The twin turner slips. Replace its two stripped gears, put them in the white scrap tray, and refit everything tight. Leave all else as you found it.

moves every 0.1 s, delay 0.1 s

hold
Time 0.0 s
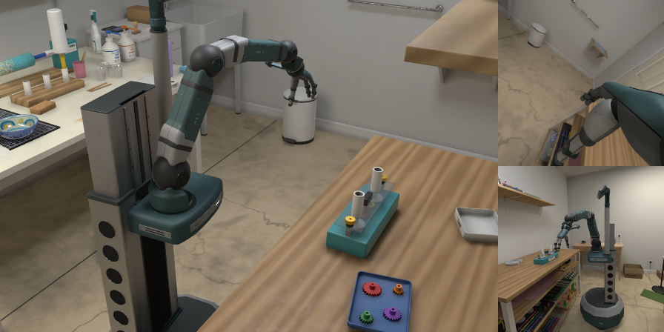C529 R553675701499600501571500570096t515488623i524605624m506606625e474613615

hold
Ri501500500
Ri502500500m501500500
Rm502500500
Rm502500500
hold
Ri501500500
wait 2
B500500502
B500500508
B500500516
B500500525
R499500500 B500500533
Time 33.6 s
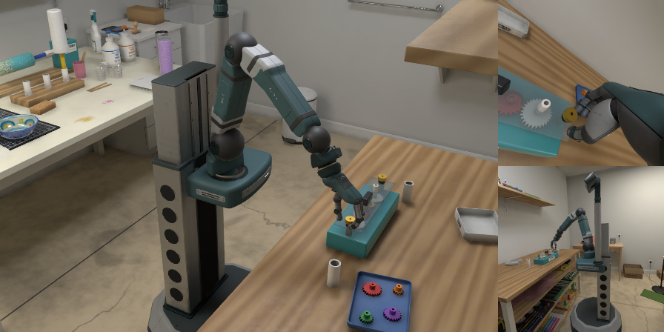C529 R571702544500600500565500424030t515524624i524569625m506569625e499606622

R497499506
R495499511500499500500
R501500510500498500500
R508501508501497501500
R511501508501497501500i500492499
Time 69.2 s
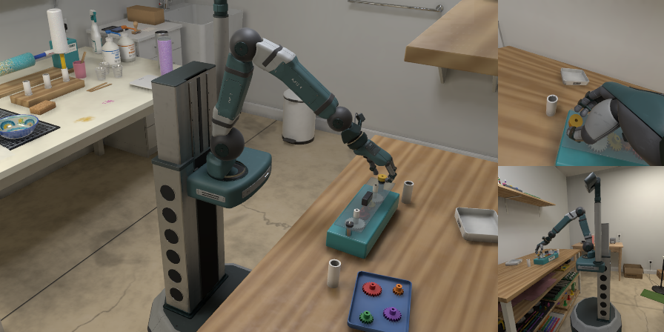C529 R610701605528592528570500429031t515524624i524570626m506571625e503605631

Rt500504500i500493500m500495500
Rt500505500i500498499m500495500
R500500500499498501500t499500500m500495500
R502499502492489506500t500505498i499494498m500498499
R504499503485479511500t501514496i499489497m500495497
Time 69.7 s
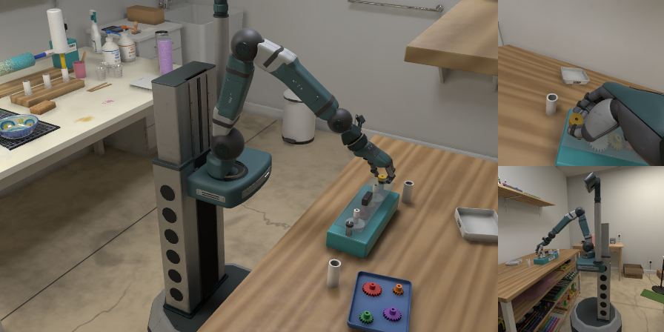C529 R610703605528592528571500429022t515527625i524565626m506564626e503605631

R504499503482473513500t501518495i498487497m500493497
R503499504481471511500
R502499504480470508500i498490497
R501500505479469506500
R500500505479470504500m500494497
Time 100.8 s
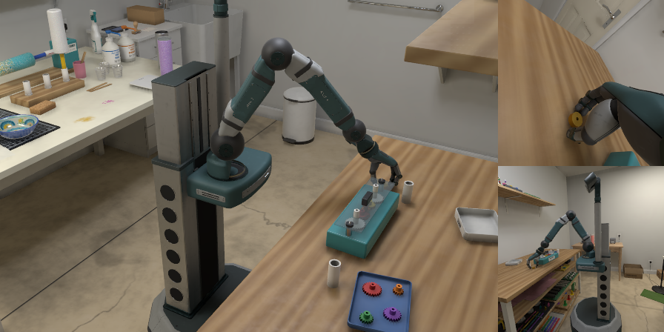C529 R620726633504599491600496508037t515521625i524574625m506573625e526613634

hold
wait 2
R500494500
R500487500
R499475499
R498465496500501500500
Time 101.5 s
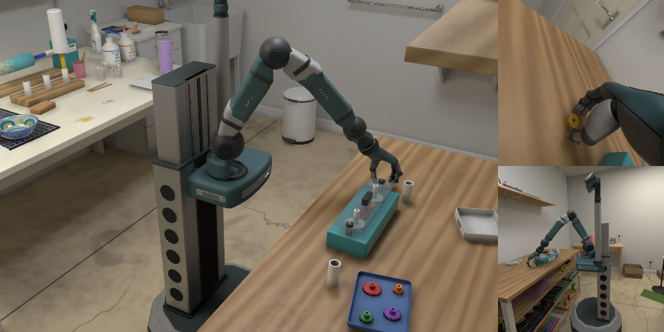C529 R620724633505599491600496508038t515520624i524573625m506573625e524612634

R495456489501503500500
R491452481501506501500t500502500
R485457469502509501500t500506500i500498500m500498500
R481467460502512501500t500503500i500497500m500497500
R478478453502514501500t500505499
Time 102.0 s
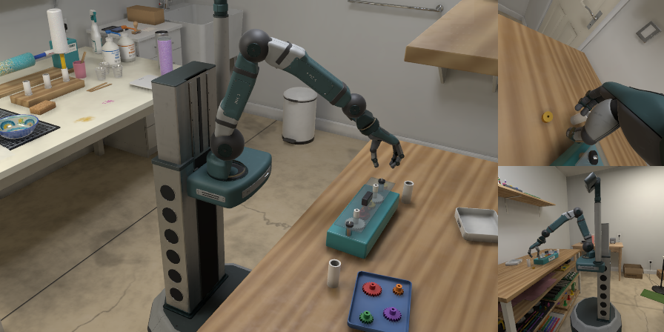C529 R615701623503600492600497497034t515523624i524572625m506572625e509607634

R476486448502515501500t500499500
R475492446502516501500
R475494445502517501500
R474494446502517501500
R475495447502516500500
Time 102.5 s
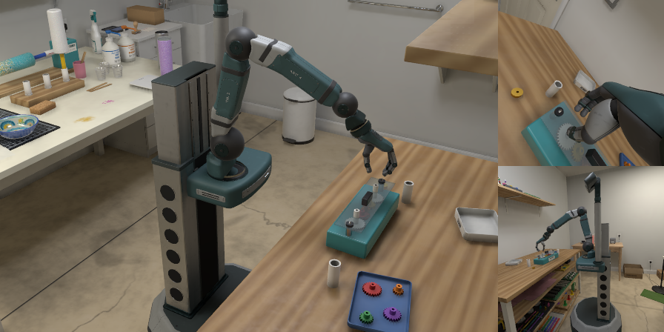C529 R602694598501600497595498469032t515524624i524570625m506570625e499605632

R477496452502515500500
R480499458502513501500
R486501469501509500500
R491503480500505500500
R495502490
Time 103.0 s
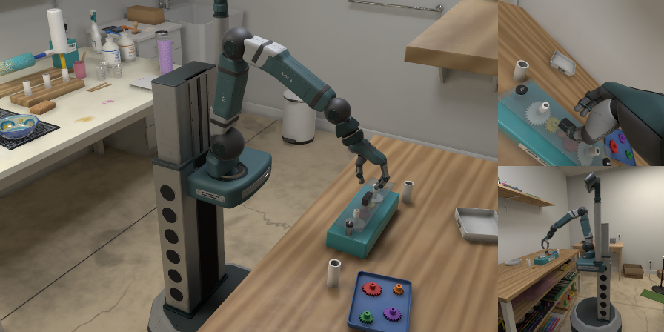C529 R593693578500600500586500449032t515523624i524570625m506570625e496604630

hold
hold
R499500499500500500500
R499501499
R500505499
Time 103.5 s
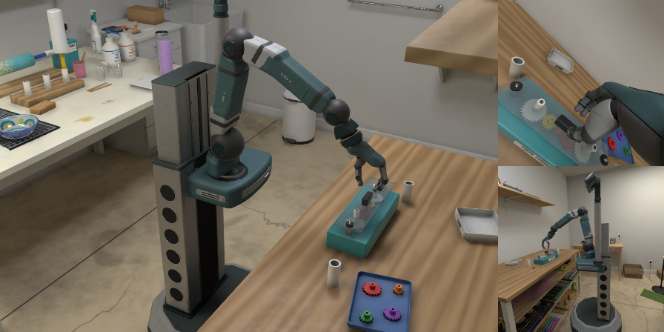C529 R592693577500600500585500448032t515523624i524570625m506570625e496604630

R500510499
R500516499
R499520499t500506500i500494500m500495500
R500519499t500512500i500488500m500489500
R500514500t500512500i500488500m500488500
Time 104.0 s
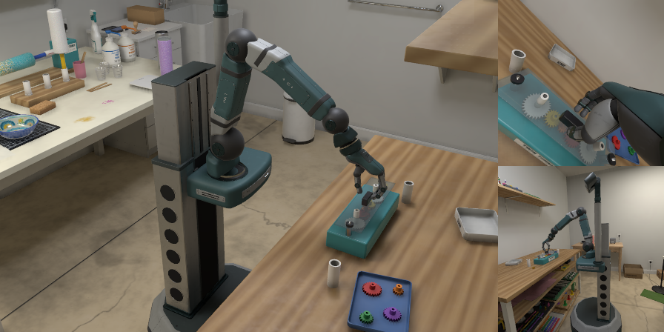C529 R592701576500600500585500448027t515526624i524568626m506568625e499605628

R500507500t500503499i500498499m500499499
Rt501510496i499496498m500497498
Rt502520492i498491496m500493496
Rt503526489i498487495m500489495
R500500500t503524490
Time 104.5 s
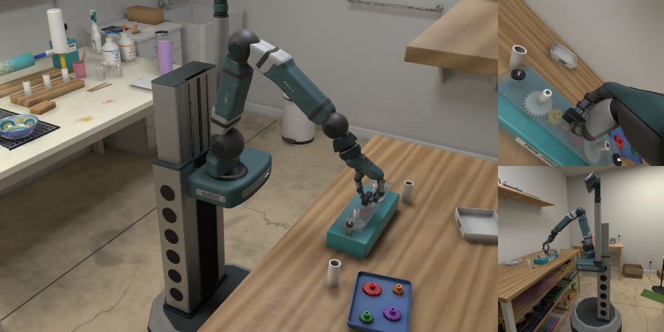C529 R592703576500600500585500448013t515534623i524562625m506562624e501605627

R500496500i498487495m499488495
R500492500
R500489500
R500488500
R500487500
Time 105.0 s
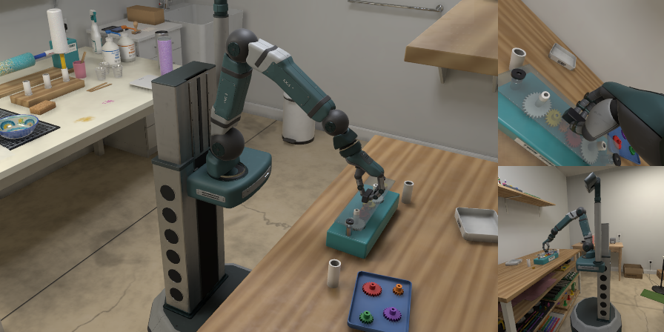C529 R592700576500600500585500448012t516534623i524561625m506561624e500605628

R500487500
R500488500500500500500
R500489500
R500492500
hold
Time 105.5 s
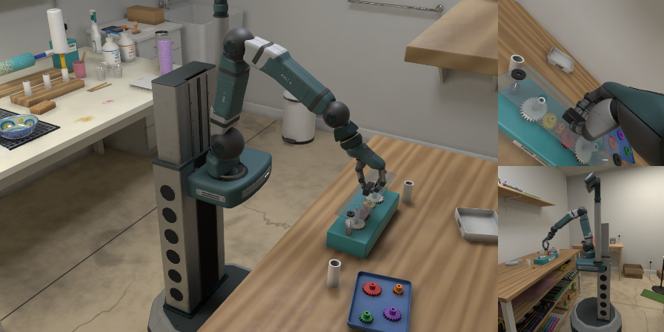C529 R592694576500600500585500448012t516534623i524561625m506561624e497604630

hold
hold
R505499496
R512499492
R523499486
R531499482
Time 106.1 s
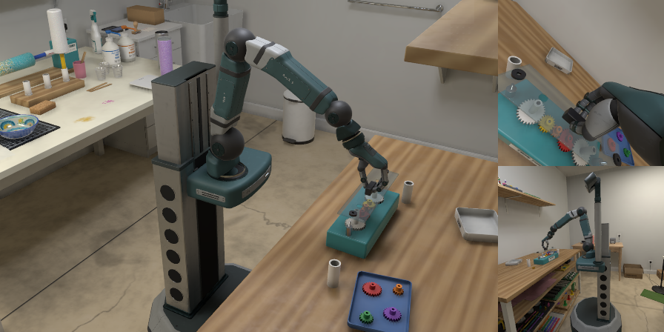C529 R594694575500600500585500448012t516534623i524561625m506561624e499605628

R536499478
R538499477
R537502477
R534507479
R525518485
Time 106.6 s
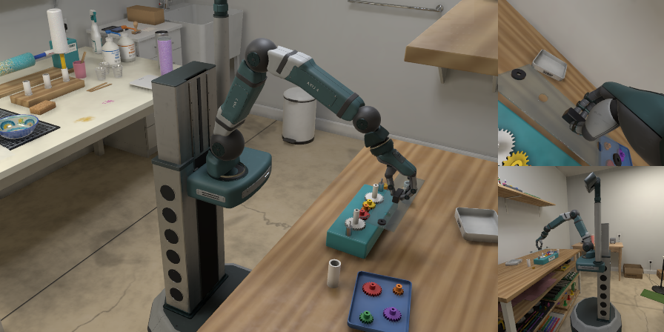C529 R612694563499600500585501448012t516534623i524561625m506561624e515610618

R516528490
R507534496
R502536499
R500535500
R499534500
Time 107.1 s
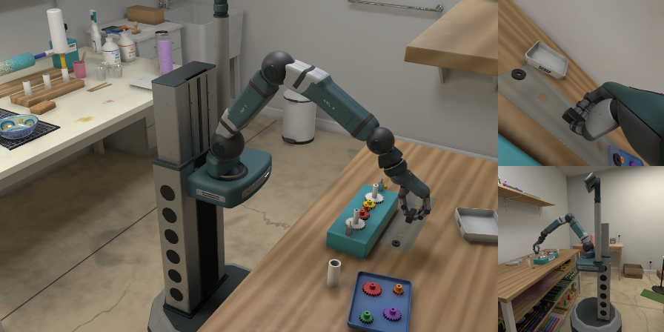C529 R620708559500600500585500448012t516534623i524561625m506561624e526617612

R499530500
R499525500
R500517500
R500511500t502518494i498490497m500491497
Rt500506498i499497499m500497499
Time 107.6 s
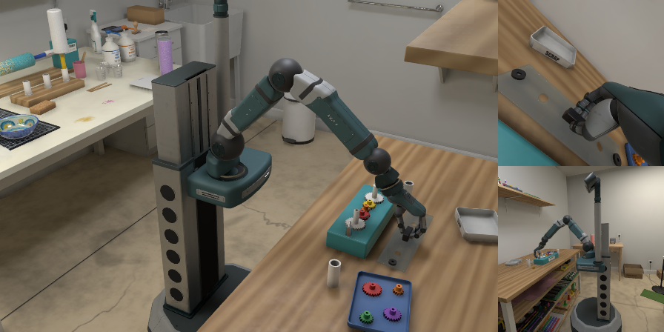C529 R620723559500600500585500448012t516534623i524561625m506561624e531621609

Rt500499500i500501500m500501500
R500501500t500497500i500503500m500503500
Rt500496500i500505500m500505500
Rt500492500i500508500m500508500
Rt500492500i500506500m500506500
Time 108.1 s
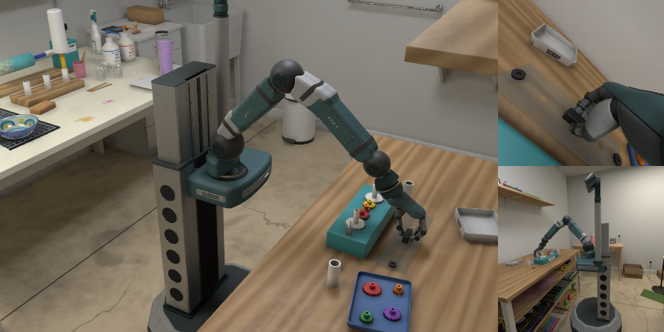C529 R620725559500600500585500448018t515531624i524564625m506564625e532622608

hold
Rt500498501
Rm500500501
hold
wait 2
R499494500
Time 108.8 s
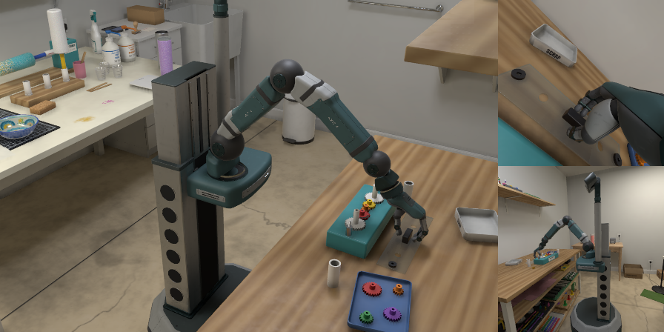C529 R620725559500600500585500448031t515523625i524570625m506570626e532622608

R499487501
R498477502
R494469504t500502500i500498501m500498500
R482466511t500508499i499498500m500496499
R469468519t500502500m500498500
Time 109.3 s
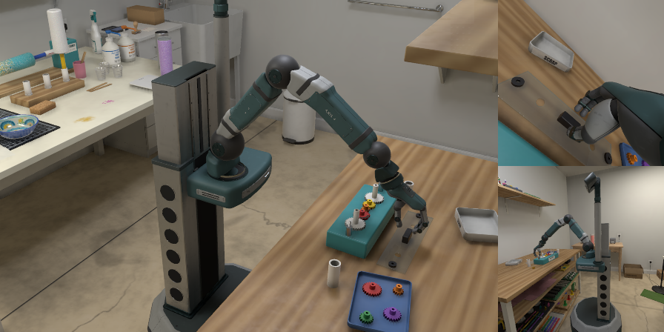C529 R619716559500600500585500448031t515524625i524570625m506570626e528618611

R460472524i500499500
R456477526
R458483525
R464487522
R476494515
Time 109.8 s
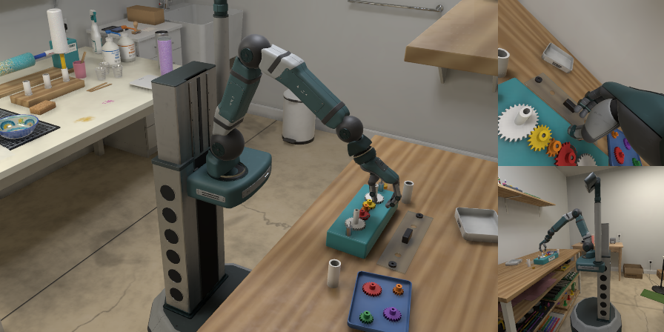C529 R599702571501600499585499448026t515526625i524568625m506568626e507607624

R486499509
R494501504
hold
hold
R500500500
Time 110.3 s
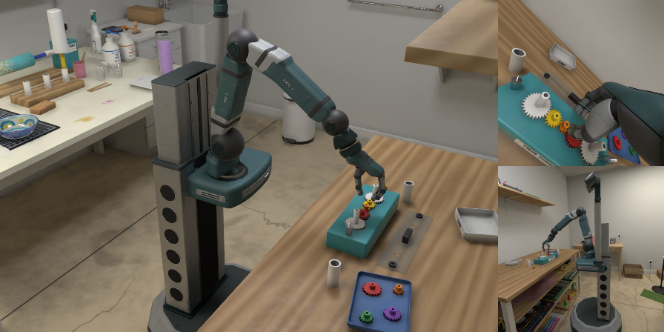C529 R592701576500600500585500448026t515526625i524568625m506568626e500605628

hold
R500504500
R500508500
R500515501
R499520501t500505500i500495500m500494500
R499519501
